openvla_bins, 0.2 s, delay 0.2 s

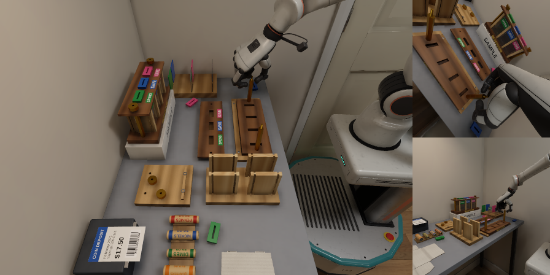R 174 -208 888, 15 45 88, -94 33 -1, 12, tips 25 43 155, 25 90 157, 9 62 105, -14 57 94, -30 55 84. Base. Camera 620, -3 -68 -73

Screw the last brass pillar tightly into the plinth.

127 128 128 127 96 94 21 128 128 128 128 128 128 128 128 128 128 128 128 128 128 128 128 128 128
